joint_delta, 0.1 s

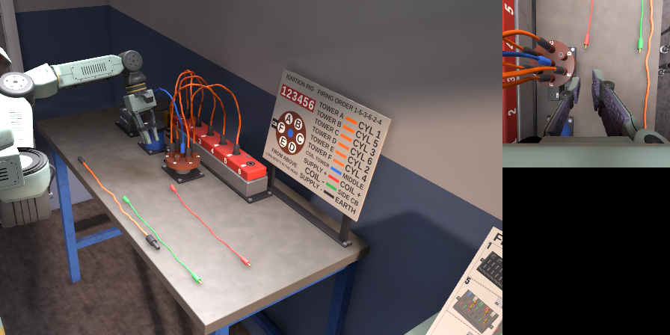R joints -86 111 93 77 44 89 93, 663 325 137, 11 -40 -91, -99 -11 -7, 20. Torso joints 610. Base. Camera 126 -1114 909, 47 73 -50, 86 -51 7

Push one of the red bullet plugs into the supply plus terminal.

R536496461611633501395500 T501 B500500500
